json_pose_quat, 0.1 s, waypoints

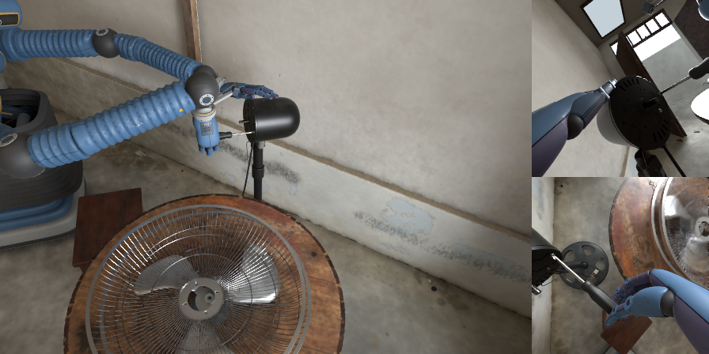R 881 -590 855, -1 70 -72, 1 -72 -70, 21, tips 12 25 144, 23 62 143, 6 61 143, -10 47 136. L 1056 -467 805, 37 -66 -65, -60 36 -71, 23, tips 61 -120 84, 24 -154 118, 2 -162 124, -16 -150 121. Camera 765 -1476 1616, 23 65 -73, 96 -29 5
{"right": {"position": [0.881, -0.590, 0.855], "rotation": [0.377, -0.926, -0.007, 0.004], "gripper": 0.021, "thumb": [0.012, 0.025, 0.144], "index": [0.023, 0.062, 0.143], "middle": [0.006, 0.061, 0.143], "ring": [-0.010, 0.047, 0.136]}, "left": {"position": [1.056, -0.467, 0.805], "rotation": [0.033, -0.380, 0.825, -0.418], "gripper": 0.023, "thumb": [0.061, -0.120, 0.084], "index": [0.024, -0.154, 0.118], "middle": [0.002, -0.162, 0.124], "ring": [-0.016, -0.150, 0.121]}}

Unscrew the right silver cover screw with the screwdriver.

{"right": {"position": [0.888, -0.590, 0.853], "rotation": [0.379, -0.925, -0.007, 0.000], "gripper": 0.007, "thumb": [0.019, 0.054, 0.142], "index": [0.021, 0.042, 0.135], "middle": [0.005, 0.051, 0.138], "ring": [-0.011, 0.047, 0.135]}, "left": {"position": [1.038, -0.480, 0.779], "rotation": [-0.025, -0.405, 0.830, -0.383], "gripper": 0.008, "thumb": [0.062, -0.121, 0.084], "index": [0.030, -0.129, 0.135], "middle": [-0.001, -0.140, 0.139], "ring": [-0.010, -0.128, 0.135]}}
